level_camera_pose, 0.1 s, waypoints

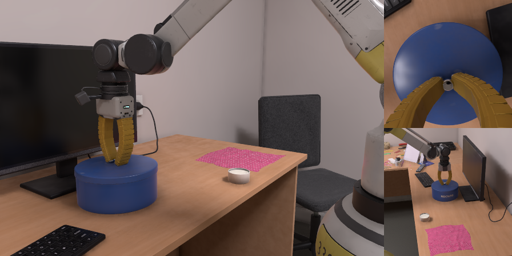R -184 241 814, 0 100 0, -76 -1 65, 14. Camera 332, 0 18 98, 100 0 0
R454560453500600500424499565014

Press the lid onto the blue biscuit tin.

R454563453500600500424500566001
